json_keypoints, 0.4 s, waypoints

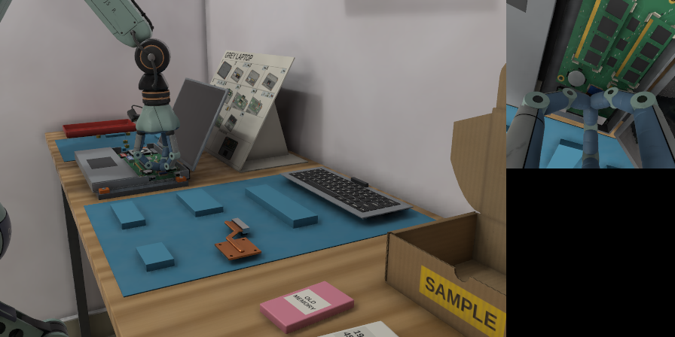R 376 -111 28, 0 0 -100, 100 -9 0, 0, tips 0 -8 133, 7 3 134, -6 4 134. Base. Camera 99 -1183 345, 41 87 -28, 90 -43 -2
{"arm": {"points": [376.7, -110.4, 148.0, 366.5, -109.7, 28.1, 386.4, -111.5, 28.0], "thumb": [0.0, -7.9, 133.4], "index": [7.1, 3.4, 133.9], "middle": [-6.1, 3.6, 134.2]}, "base": [0.0, 0.0, 0.000]}

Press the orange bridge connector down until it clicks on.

{"arm": {"points": [376.3, -110.8, 137.4, 366.1, -110.2, 17.5, 386.0, -111.9, 17.4], "thumb": [0.0, -4.9, 131.4], "index": [2.0, 0.7, 130.2], "middle": [-0.4, 0.4, 130.4]}, "base": [0.1, -0.1, 0.000]}
